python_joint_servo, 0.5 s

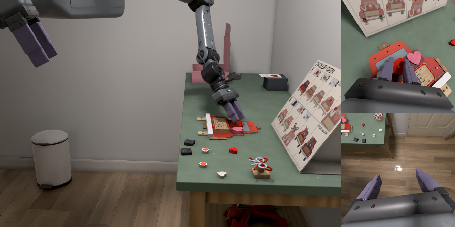R joints 44 111 -45 133 -54 16 -99, 353 -401 361, 32 30 -90, 70 -71 1, 94. L joints 53 72 -115 105 14 -25 -97, 426 379 41, 65 -11 -75, -16 -99 0, 28. Torso joints 689. Camera 953 -817 456, -55 78 -30, 82 58 0
right.servo_j([0.770, 1.931, -0.790, 2.324, -0.945, 0.279, -1.730])
right.gripper.move(0.094)
left.servo_j([0.927, 1.261, -2.009, 1.827, 0.238, -0.443, -1.690])
left.gripper.move(0.028)
torso.move(0.689)

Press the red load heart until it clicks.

right.servo_j([0.770, 1.932, -0.788, 2.322, -0.947, 0.281, -1.732])
left.servo_j([0.896, 1.212, -2.010, 1.765, 0.265, -0.431, -1.680])
